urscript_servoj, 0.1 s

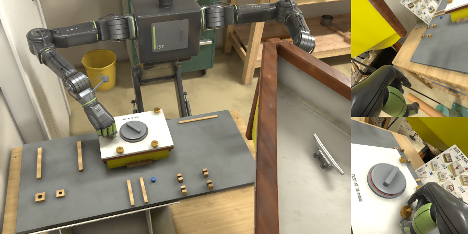R joints 115 80 -119 111 95 -48 -5, 452 -330 134, 0 0 -100, 83 56 0, 22, tips 15 21 124, 15 73 125, 6 43 74, -10 40 66, -21 39 60. L joints 117 79 -112 98 108 -58 -21, 476 377 192, 1 0 -100, -80 60 -1, 22, tips 15 -21 124, 15 -73 125, 7 -43 74, -10 -40 66, -21 -39 60. Torso joints 377. Base. Camera 1373 -308 1095, -69 18 -70, 25 97 1
servoj([2.0093, 1.3957, -2.0777, 1.9399, 1.6625, -0.8302, -0.0882]) # right
rq_move(197) # right
set_thumb([0.015, 0.021, 0.124]) # right
set_index([0.015, 0.073, 0.125]) # right
set_middle([0.006, 0.043, 0.074]) # right
set_ring([-0.010, 0.040, 0.066]) # right
set_little([-0.021, 0.039, 0.060]) # right
servoj([2.0412, 1.3725, -1.9503, 1.7111, 1.8926, -1.0204, -0.3695]) # left
rq_move(196) # left
set_thumb([0.015, -0.021, 0.124]) # left
set_index([0.015, -0.073, 0.125]) # left
set_middle([0.007, -0.043, 0.074]) # left
set_ring([-0.010, -0.040, 0.066]) # left
set_little([-0.021, -0.039, 0.060]) # left
set_torso([0.377])
set_base([0.000, 0.000, 0.0000])

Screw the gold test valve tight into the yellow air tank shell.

servoj([1.8993, 1.3413, -1.9716, 1.7831, 1.9979, -0.9303, -0.6535]) # right
set_thumb([0.015, 0.020, 0.124]) # right
set_index([0.015, 0.072, 0.125]) # right
set_little([-0.021, 0.039, 0.059]) # right
servoj([2.0422, 1.3721, -1.9499, 1.7106, 1.8929, -1.0218, -0.3692]) # left
rq_move(197) # left
set_thumb([0.015, -0.020, 0.124]) # left
set_ring([-0.010, -0.041, 0.065]) # left
set_base([0.000, 0.000, 0.0001])
